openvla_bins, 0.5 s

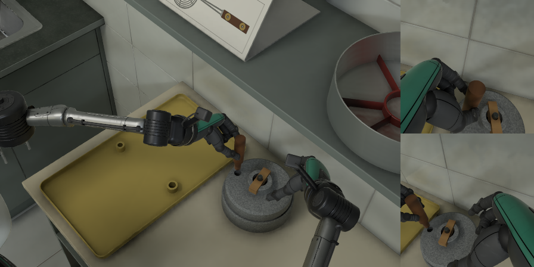R 173 97 1075, -52 24 82, 56 -63 54, 57, tips 15 -2 125, 15 96 126, 6 43 74, -10 40 66, -21 39 59. L 84 35 1168, 65 64 40, -31 71 -63, 10, tips 16 -29 124, 16 -63 125, 7 -45 63, -10 -43 56, -22 -41 51. Base. Camera 1100, -1 -63 -77

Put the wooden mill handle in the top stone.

128 128 128 128 128 128 152 128 128 128 128 128 128 128 128 128 128 128 128 128 128 128 128 134 136 128 128 128 0 128 128 128 128 128 128 128 128 128 128 128 128 128 128 128 128 128 128
